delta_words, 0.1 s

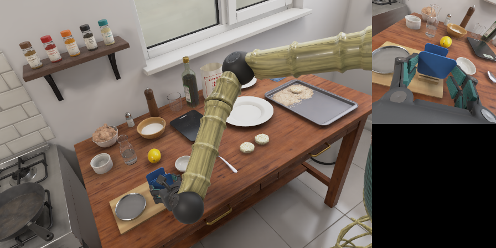R -187 687 565, -43 50 75, 87 1 50, 75. Base. Camera 1632, -10 60 80, 99 16 0

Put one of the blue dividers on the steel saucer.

R up 8 tipaway 0 close 6 B500500500
